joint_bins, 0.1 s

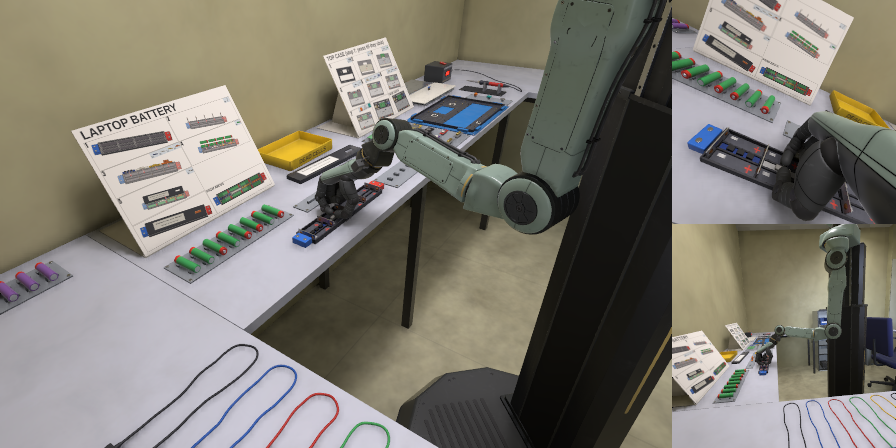R joints 62 -3 101 17 -64 -9, 376 -367 767, 15 14 -98, 63 -78 -2, 0, tips 22 42 129, 25 65 131, 8 54 76, -13 51 68. Torso joints 673. Base. Camera 509 555 1334, -13 -84 -54, -99 16 -2

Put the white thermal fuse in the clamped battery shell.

128 128 128 128 128 128 7 128 126 128 128 131 129 128 128 128 128 128 128 128 128 128 128
